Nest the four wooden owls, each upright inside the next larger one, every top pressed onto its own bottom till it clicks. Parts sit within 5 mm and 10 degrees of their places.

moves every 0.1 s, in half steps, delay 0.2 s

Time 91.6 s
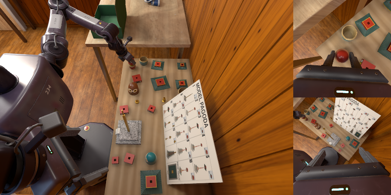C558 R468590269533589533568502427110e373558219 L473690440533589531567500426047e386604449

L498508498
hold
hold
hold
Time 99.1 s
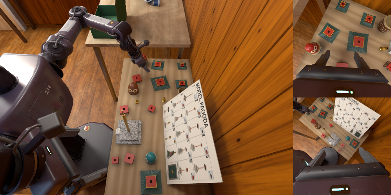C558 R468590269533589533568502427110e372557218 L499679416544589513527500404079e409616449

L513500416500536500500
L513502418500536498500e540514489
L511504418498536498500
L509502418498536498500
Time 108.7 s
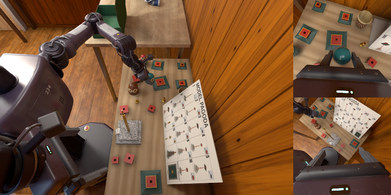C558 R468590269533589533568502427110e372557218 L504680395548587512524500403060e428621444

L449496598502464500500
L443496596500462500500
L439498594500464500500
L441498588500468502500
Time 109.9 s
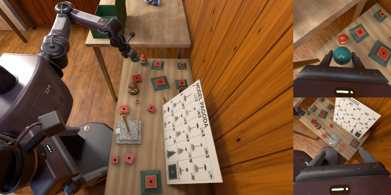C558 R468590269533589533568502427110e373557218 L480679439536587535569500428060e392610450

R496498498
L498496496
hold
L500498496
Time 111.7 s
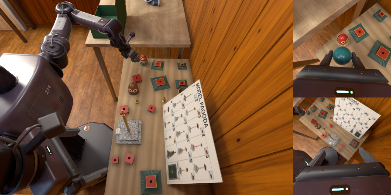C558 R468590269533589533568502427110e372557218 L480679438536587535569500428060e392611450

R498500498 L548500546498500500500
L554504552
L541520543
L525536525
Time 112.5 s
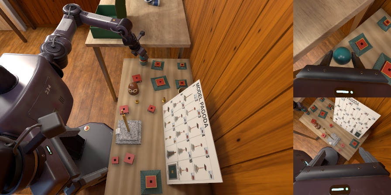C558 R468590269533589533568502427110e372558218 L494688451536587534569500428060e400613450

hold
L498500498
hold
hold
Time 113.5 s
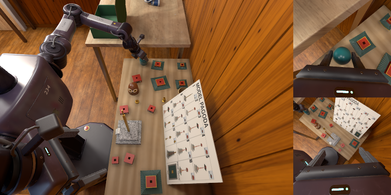C558 R467590268533589533568502427110e372557218 L494692451537586535569500428060e400613450

hold
hold
L496486500498500502500
L498454498500502500500
L504436498502504498500
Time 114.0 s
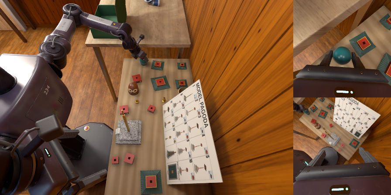C558 R467590268533589533568502427110e373557218 L494693451537586535569499428060e400613450

L502446492500510500500
L513458476500522500500
L529466461500532500500
L538476453500536500500
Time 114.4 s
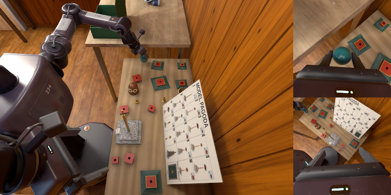C558 R468590269533589533568502427110e372558218 L494683451538586533566499425060e398612450

L540482451500536500500
L540486449500536498500
L538488447500538498500
L538490447500538500500
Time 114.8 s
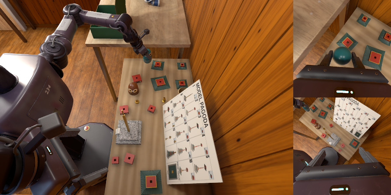C558 R468590269533589533568502427110e372557218 L502678442545587522545500411060e401613450

L538492449500538500500
L538494447500538500500
L538494447500536500500
L538494447500536500500
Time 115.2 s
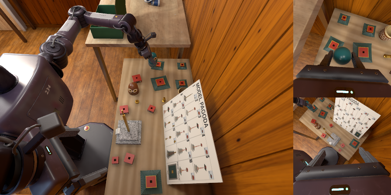C558 R468590269533589533568502427110e372558218 L511676430549587508517500401060e407615450

L538494449500538500500e546508490
L536496449500538500500e546504488
L536496447500536498500
L536496447500536500500
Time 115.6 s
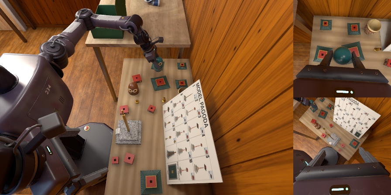C558 R468590269533589533568502427110e372557218 L520675419549587494488500401060e416618448

L536496447500538500500
L536496447500538500500
L534496449500536500500
L532496451502534500500
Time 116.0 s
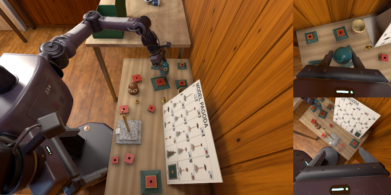C558 R468590269533589533568502427110e372558218 L529675407545587480461499408060e427620444

L529496455502532500500
L525494463500522498500
L519496471500512500500
L517496475500506500500
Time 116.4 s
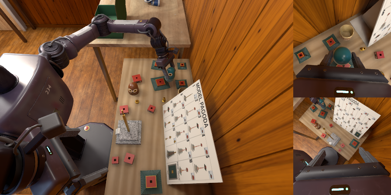C558 R468590269533589533568502426110e372558218 L537675397538587469438500422060e439621437

L517496477
L510496486
L502496494
hold
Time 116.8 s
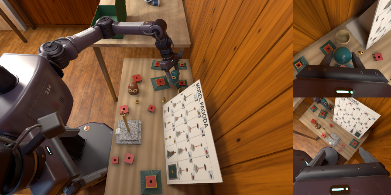C558 R468590269533589533568502427110e372558218 L541675391536587467433500426060e445621433

hold
hold
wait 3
L517498479
L539498459
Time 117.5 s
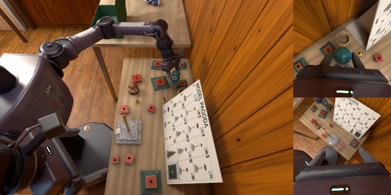C558 R468590269533589533568502427110e372558218 L542674391536587467433500426060e445620432

L556498444
L564500440
L548512452
L525528471
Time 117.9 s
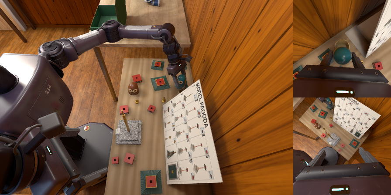C558 R468590269533589533568502426110e372558218 L551675382536587467433499426060e453620425

L508546490500500498500
L500556500
L498548502
L496532500
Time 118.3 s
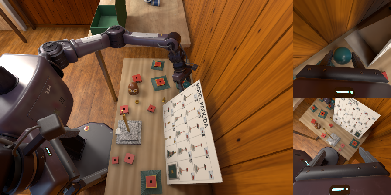C558 R468590268533589533568502427110e372558218 L557683376536587467433500426060e460622416

L496514498
hold
hold
hold
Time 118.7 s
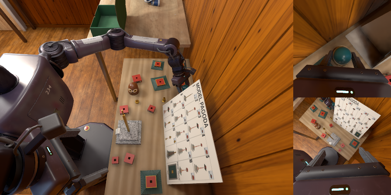C558 R468590269533589533568502427110e372558218 L557689376537587467433500426060e459625416

L498498500500500500510
hold
hold
hold
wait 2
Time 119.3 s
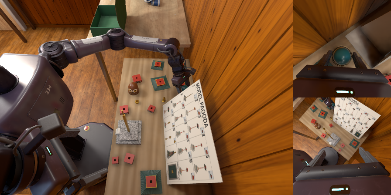C558 R468590269533589533568502427110e372558218 L557689376536587467433500426070e459625416

hold
L490474506
L482448513
L476434515
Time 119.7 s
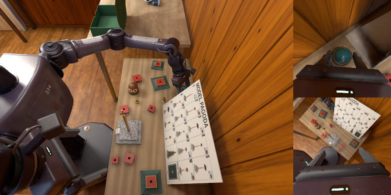C558 R468590269533589533568502427110e372558218 L557689376537587467433500426070e459625416

L469438517500502502522
L445454520502504502500
L417476521502504502500
L399494521502504504500
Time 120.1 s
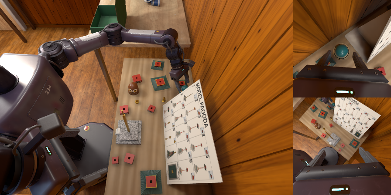C558 R468590269533589533568502427110e372558218 L553677379536587467433500426070e456621421

L393504522504504504500
L393510520504504504500
L391514518502504504500
L393514518502506504500
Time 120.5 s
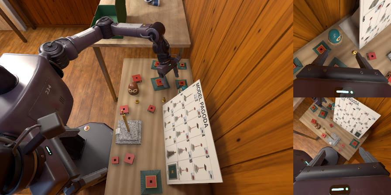C558 R468590269533589533568502427110e372558218 L533674384534589468431501428092e442621435

L393516518502506504500
L393518518502504506500
L393516518502504504500
L393514518502504504500
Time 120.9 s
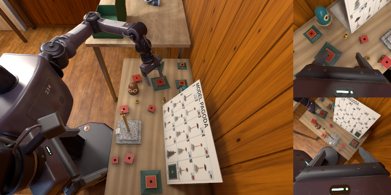C558 R468590269533589533568502427110e372558218 L509678389531590469428501430092e424620445

L395514519502504504500
L399512517502504504500e410472507
L408510515e414478499
L434506510
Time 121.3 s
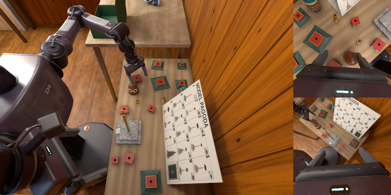C558 R468590269533589533568502427110e372557218 L486681393528592470426500432092e403614450

L458502507
L480500503
hold
hold
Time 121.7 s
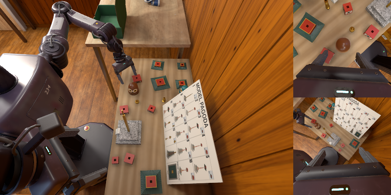C558 R467590269533589533568502427110e372558218 L471683396527592471426500433092e387610450

hold
L498498500
hold
hold
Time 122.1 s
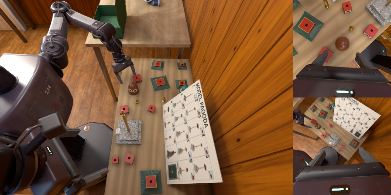C558 R468590269533589533568502427110e372557218 L470683396526592471426500433092e387609449

hold
L510518488
L521538475
L525548469
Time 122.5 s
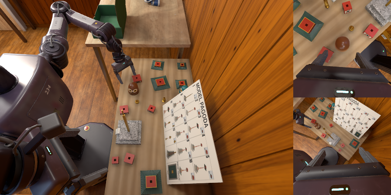C558 R468590269533589533568502427110e372558218 L471683396526592471426500433092e387609449

L523552471
L517552477502500498500
L509548484
L506538488
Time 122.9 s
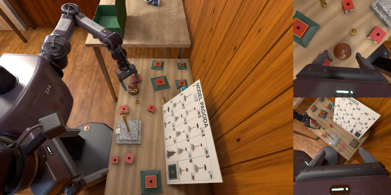C558 R468590269533589533568502427110e372558218 L476695390526592471426500433092e397613450

L506528492500500500500
L502514496
hold
L498498500
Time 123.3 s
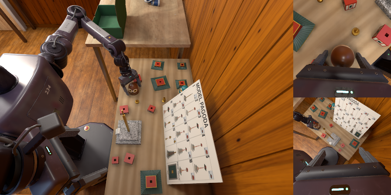C558 R468590269533589533568502427110e372558218 L478703387526592471426500433092e403615450

L498498498500500500465
hold
hold
hold
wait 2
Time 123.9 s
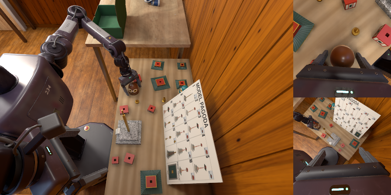C558 R468590269533589533568502427110e372558218 L478703387526592471426500433092e404616450

hold
hold
hold
hold
hold
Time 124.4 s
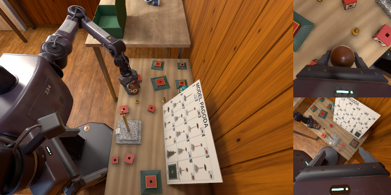C558 R468590269533589533568502427110e372558218 L478703387526592471426500433073e404616450

hold
L498474500
L502448500
R496498498 L514436500
L530436497502498500500
L560444498500494500500
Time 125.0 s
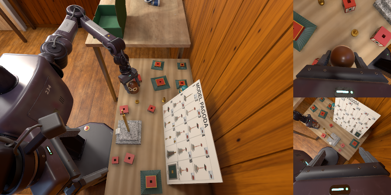C558 R468590269533589533568502427110e372558218 L478698388526592471426500433073e402615450

L588452499500492500500
L600462499500492500500
L604468499500494500500e587514475
L602470501500494498500
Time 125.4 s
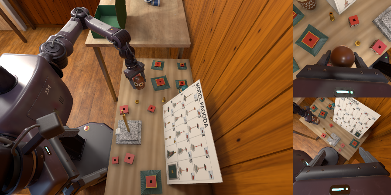C558 R467590269533589533568502427110e372558218 L491685387527592472428500430073e412618449

L602470503502492498500
L602476503502492500500
L602478503500492500500e580486451
Re504496498 L598480505500492498500e570466452
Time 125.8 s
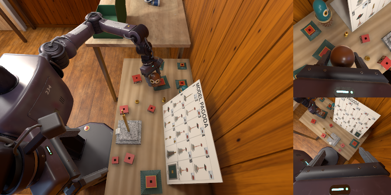C558 R468590269533589533568502426110e372558218 L514679388528592473432500427073e431620442

L590482505e560462452
L564486504502496498500e547472458
L538490505502498498500e529482471
L516494503e514496488
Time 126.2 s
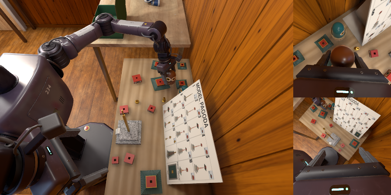C558 R468590269533589533568502426110e372558218 L536675389529592474435499424073e447615431

Le506498494
hold
hold
hold
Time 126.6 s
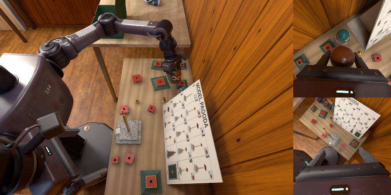C558 R468590269533589533568502426110e372557218 L542674389530592475436500423073e450612428

hold
hold
L514498486
L531498471
L549498454
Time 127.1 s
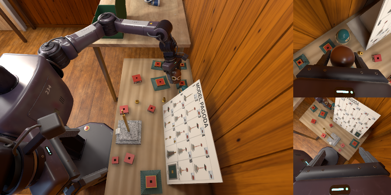C558 R468590269533589533568502427110e372558218 L542674389530592475436500423073e450612428

L558500448
L552512452
L537524467
L517540483
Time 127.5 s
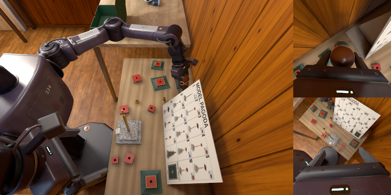C558 R468590268533589533568502426110e372558218 L554675379530592475436500423073e460611416

L504550496
L498550500
L498542500498500500500
L496530500
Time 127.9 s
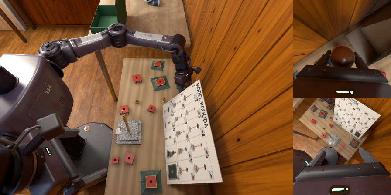C558 R468590268533589533568502427110e372558218 L557684376530592476436500423073e464614409

L498516500
L496506500
hold
hold
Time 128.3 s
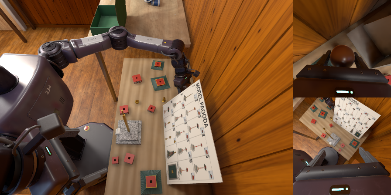C558 R468590268533589533568502427110e372558218 L558690376530592475436500423073e464618409

hold
hold
L498510500
L498518500
L496526500
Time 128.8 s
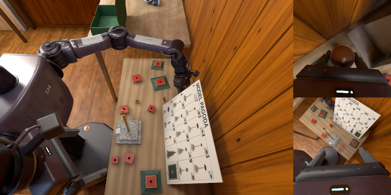C558 R468590268533589533568502427110e372558218 L558690376530592475436500423073e464618409

L498532502
L498532502
hold
hold
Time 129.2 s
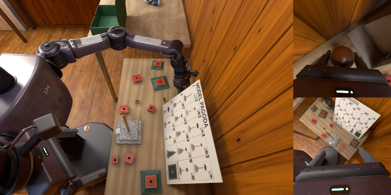C558 R467590268533589533568502427110e372557218 L557691376531591474436500423073e464619409

hold
L498506500
L498488500
L498484498
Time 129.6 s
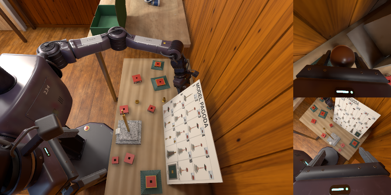C558 R467590268533589533568502427110e373557218 L557691376531591474436500423073e464619408

L496484498
hold
hold
hold
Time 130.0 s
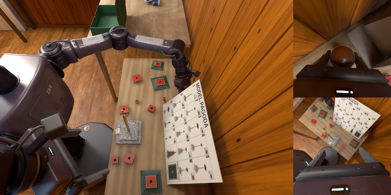C558 R468590268532589533568502426110e372558218 L558690376530592475436500423073e464617408

hold
hold
L496498500
L496498502
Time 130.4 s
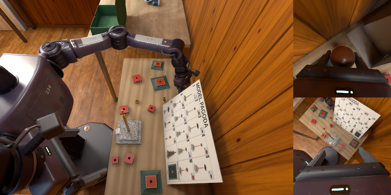C558 R468590268533589533568502427110e372558218 L558689376530592475436500423073e464617409

hold
hold
hold
L498504498
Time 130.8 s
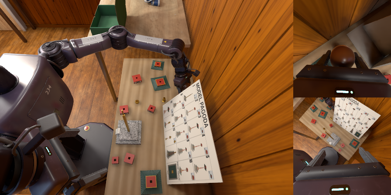C558 R468590269533589533568502427110e372558218 L558689376530592475436500423073e464617409

L498512498500500500515
hold
L496500500
hold
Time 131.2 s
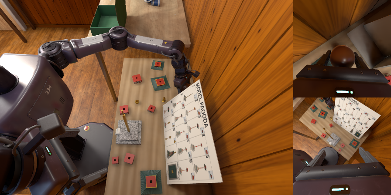C558 R468590268533589533568502427110e372558218 L558691376530592475436500423073e464618408

hold
hold
L496494500
L494476502
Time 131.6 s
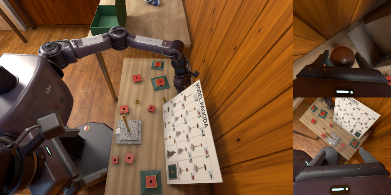C558 R468590268533589533568502427110e372558218 L558691376530592475436500423088e464618408

L488452506
L482426513
L479410517
L465414527
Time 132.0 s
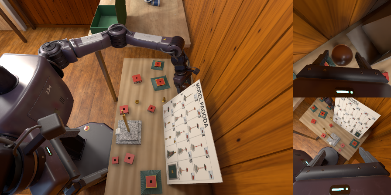C558 R468590268533589533568502427110e372558218 L556684377530592475436500423088e463616410

L451428538e464464549
L443448546500500500500e454460556
L443464544e456474549
L457476533e467486533
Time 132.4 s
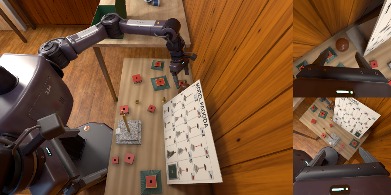C558 R468590268533589533568502427110e372558218 L548667384530592475436500423088e457608419

L473486519e481494519
L486494506e492494506
Le502498498
L498498500
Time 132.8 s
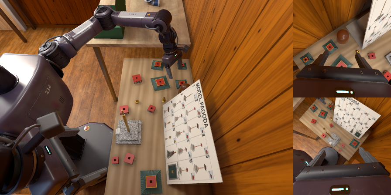C558 R468590269533589533568502427110e372558218 L540662391530592475436500423088e449604428

hold
hold
hold
hold
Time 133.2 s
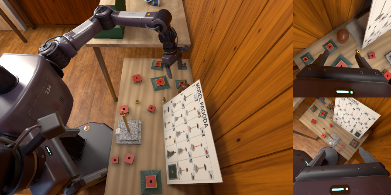C558 R468590269533589533568502427110e372558218 L540662391530592475436500423088e448604429

hold
hold
hold
hold
